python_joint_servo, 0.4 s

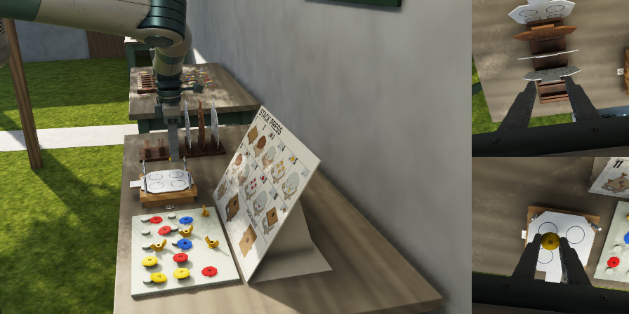R joints 81 0 -116 88 81 -64 92, 519 91 113, 0 0 -100, 0 -100 0, 32. L joints 66 66 -80 113 73 -80 47, 540 398 227, 9 0 -100, 0 -100 0, 52. Torso joints 916. Base. Camera 451 -1146 596, 19 91 -37, 98 -21 -2
right.servo_j([1.408, 0.003, -2.029, 1.528, 1.406, -1.109, 1.604])
right.gripper.move(0.032)
left.servo_j([1.158, 1.147, -1.389, 1.965, 1.274, -1.392, 0.825])
left.gripper.move(0.052)
torso.move(0.916)
base.move(0.000, 0.000, 0.000)

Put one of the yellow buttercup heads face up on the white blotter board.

right.servo_j([1.394, -0.005, -2.033, 1.508, 1.400, -1.103, 1.597])
right.gripper.move(0.030)
left.servo_j([1.157, 1.147, -1.389, 1.965, 1.274, -1.392, 0.826])
